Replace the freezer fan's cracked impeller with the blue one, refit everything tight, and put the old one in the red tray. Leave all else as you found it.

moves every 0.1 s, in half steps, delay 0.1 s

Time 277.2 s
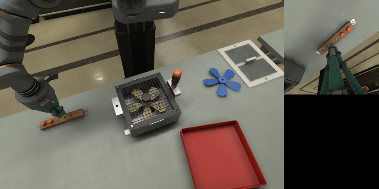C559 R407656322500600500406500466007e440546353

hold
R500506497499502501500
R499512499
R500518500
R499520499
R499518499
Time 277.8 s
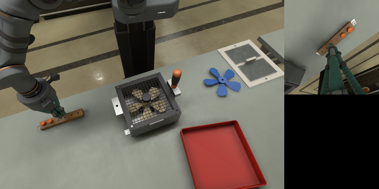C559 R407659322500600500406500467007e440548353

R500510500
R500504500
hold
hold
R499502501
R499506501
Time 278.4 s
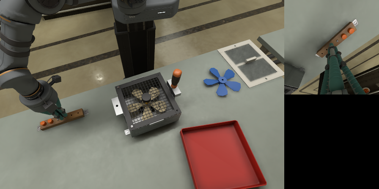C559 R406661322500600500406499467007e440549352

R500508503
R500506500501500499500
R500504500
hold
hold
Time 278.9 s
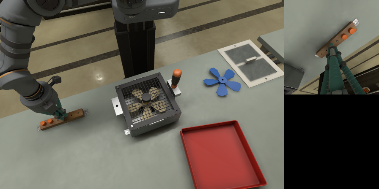C559 R406663322500600500406500467007e439550352

hold
R501504499
R501508499
R500510500
R500508500
hold
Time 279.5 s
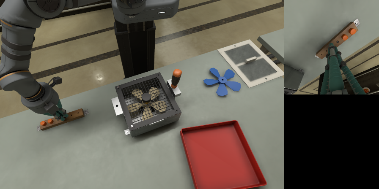C559 R406664322500600500406500467007e439551352

R500502500
hold
hold
R500500500500500500512
hold
hold
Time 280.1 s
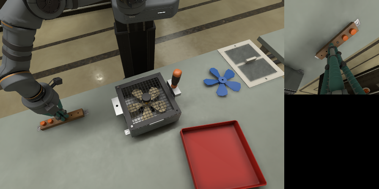C559 R406665322500600500406500467014e438552352

hold
hold
hold
R500484500
R504466501500504500500
R517442508500516500500
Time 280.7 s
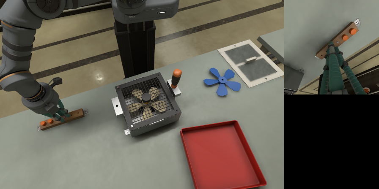C559 R406663322500600500406500467020e439549352

R534424516500532500500e547442523
R561420528500558500500e566430530
R587428536500580500500e581428534
R599438542501594499500
R604444544501600499500
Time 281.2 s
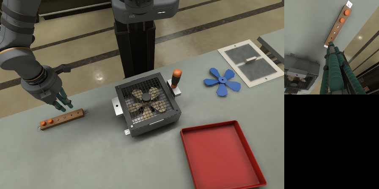C559 R421644328499600499401500515020e458531361

R607452547501602499500
R611460548501606499500
R613474550503608497500
R613488550503610497500
R606504546503602497500
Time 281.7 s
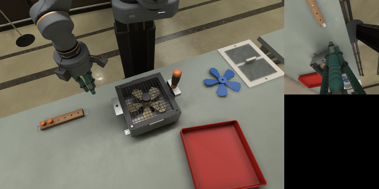C559 R450633341499600499456501590020e482518374

R593518539501588499500
R564524528501562499500
R534524516501536499500
R511516505
R503506500501504499500
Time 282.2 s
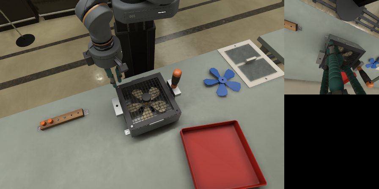C559 R468638348500600500515500599020e490517377

hold
R500500500
hold
hold
R500506500
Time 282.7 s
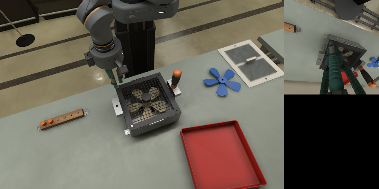C559 R468639348500600500515500599020e490517376

R501512501
R501522501
R500528503
R499530501
R500528500
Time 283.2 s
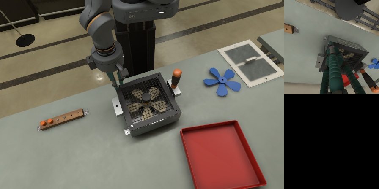C559 R468644349500600500515500599020e488521374

R501522499
R500514500
hold
hold
R500500500499500501486
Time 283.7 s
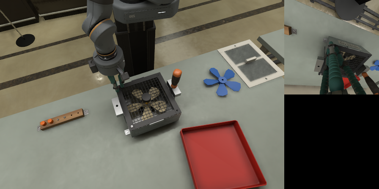C559 R468648349500600500515500599020e487523372

hold
hold
hold
hold
hold
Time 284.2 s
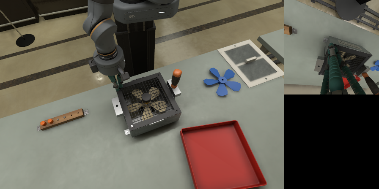C559 R468648348500600499515501599008e487523373

R500500500501500499497
hold
hold
hold
R501500501500484503500
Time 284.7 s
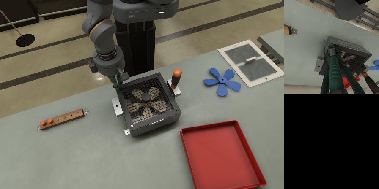C559 R468648348500600500515500599008e487523372

R501500501501464501500
R501500501500436500500
R500500500500412500500e501502501
R500500500500396500500
R500500500500388500500
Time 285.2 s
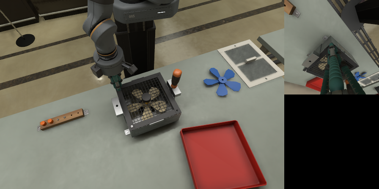C559 R468648348499600500453500588007e487523372

R500500500500386500500
R500500500500386500500
R500500500500388500500
R500500500500388500500
R500500500500386500500
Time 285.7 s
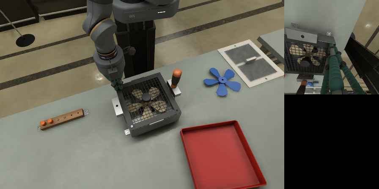C559 R469648349500600499400500503008e486522371

R500500500500386500500
R500500500500386500500
R500500500500386500500
R500500500500388500500e499500499
R500500500500388500500
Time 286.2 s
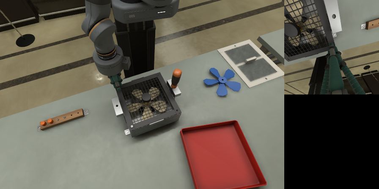C559 R469648349501600500447500415008e484521370

R500500500499386501500
R500500500500386500500
R499496501501394501500
R500488500501406501500
R500468500500426500500
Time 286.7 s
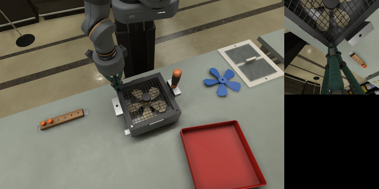C559 R468646348500600500542500409008e484519369

R496446499500450500500
R480430492500488500500
R461426482500526500500
R433444469500564500500
R409468460501592499500
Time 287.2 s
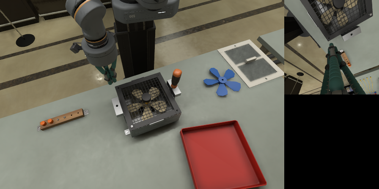C559 R461630345500600500541500409007e485512375

R394496454500606497500
R390518450499610499500
R394536454499606501500
R399548456499604501500e426568459
R401560456499600501500
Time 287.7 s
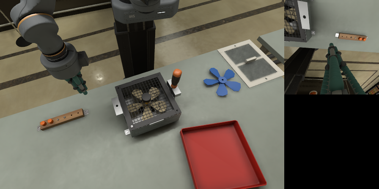C559 R433635333501600501448501415007e464524365

R407568458499596501500
R419574464497580503500
R439576472497562503500
R464564482497538503500
R486546492497518503500
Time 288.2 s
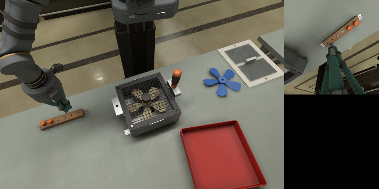C559 R414653325501600501407501464007e448543356

R494524497
hold
hold
R500500500500500500500
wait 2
R501506501
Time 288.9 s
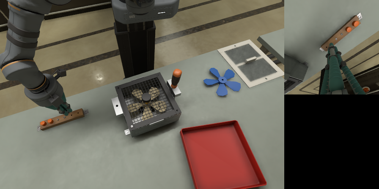C559 R413656325500600500406500466007e447545355

R503514500
R501520499
R501520499
R500516500
R500510500
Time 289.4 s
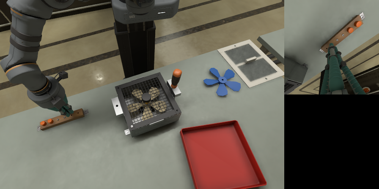C559 R414660324500600500406500466007e447548354

hold
hold
hold
R499504501
R499506501500502500500
R499508501
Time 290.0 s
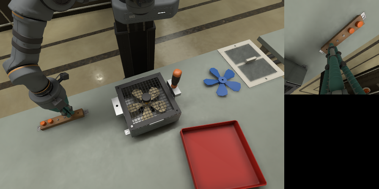C559 R414662325500600500406500466007e446549354

R499506499
R500504500
R500502500
hold
hold
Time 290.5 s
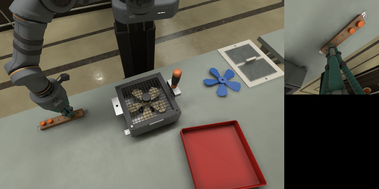C559 R414663325500600500406500467007e446550354

R500504500
R500508500
R500510500
R500508500
R500504500
hold
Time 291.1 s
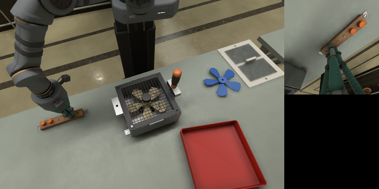C559 R414665325500600500406500467007e446551354

hold
R500500500500500500512
hold
hold
hold
hold
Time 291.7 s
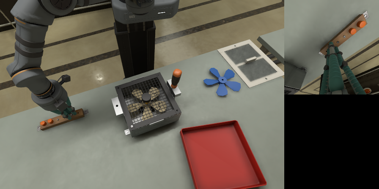C559 R413665325500600500406500467020e446551354

hold
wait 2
R500486500
R503470500500502500500
R513446495500512500500
R531430491501524499500
